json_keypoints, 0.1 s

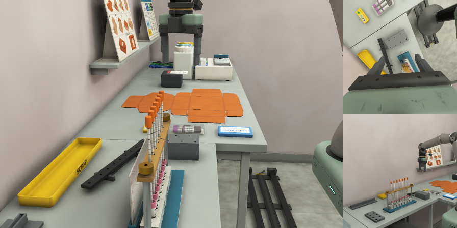R 518 -76 296, 0 0 -100, -92 39 0, 85. Camera 451 895 442, 9 -95 -30, -100 -9 0
{"arm": {"points": [518.6, -75.8, 416.1, 566.5, -97.0, 296.0, 470.0, -55.6, 296.2]}}

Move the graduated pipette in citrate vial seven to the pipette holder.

{"arm": {"points": [545.7, -45.0, 400.1, 597.3, -53.0, 280.0, 493.4, -38.0, 280.2]}}
